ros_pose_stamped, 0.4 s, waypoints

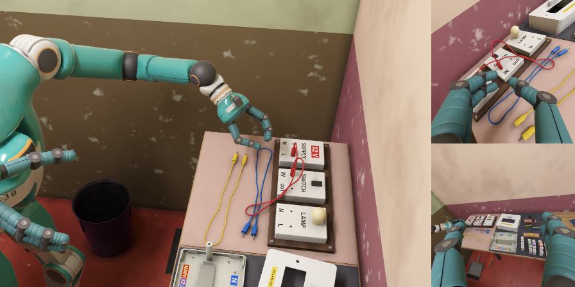R 499 -187 451, 78 53 -34, 50 -85 -18, 126, tips 0 -75 146, 12 74 147, -12 74 147. L 607 400 117, 82 -19 -55, -44 -83 -36, 18, tips 0 18 146, 12 -17 146, -12 -17 146. Base. Camera 905 -522 998, -31 66 -68, 91 42 0
right_pose: {position: {x: 0.4994, y: -0.1869, z: 0.4515}, orientation: {x: -0.803, y: -0.166, z: -0.529, w: 0.219}}
right_gripper: {position: 0.1261}
right_thumb: {thumb_x: 0.0000, thumb_y: -0.0749, thumb_z: 0.1456}
right_index: {index_x: 0.0115, index_y: 0.0736, index_z: 0.1467}
right_middle: {middle_x: -0.0115, middle_y: 0.0736, middle_z: 0.1467}
left_pose: {position: {x: 0.6074, y: 0.4000, z: 0.1171}, orientation: {x: -0.830, y: 0.290, z: -0.474, w: 0.049}}
left_gripper: {position: 0.0177}
left_thumb: {thumb_x: 0.0000, thumb_y: 0.0177, thumb_z: 0.1456}
left_index: {index_x: 0.0115, index_y: -0.0172, index_z: 0.1465}
left_middle: {middle_x: -0.0115, middle_y: -0.0170, middle_z: 0.1464}
base: {forward: 0.0000, left: 0.0000, turn_left: 0.000}

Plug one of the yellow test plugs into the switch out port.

right_pose: {position: {x: 0.4995, y: -0.1869, z: 0.4514}, orientation: {x: -0.803, y: -0.166, z: -0.529, w: 0.219}}
left_pose: {position: {x: 0.5856, y: 0.4151, z: 0.1063}, orientation: {x: -0.841, y: 0.445, z: -0.307, w: 0.028}}
left_thumb: {thumb_x: 0.0000, thumb_y: 0.0176, thumb_z: 0.1456}
left_middle: {middle_x: -0.0115, middle_y: -0.0178, middle_z: 0.1470}
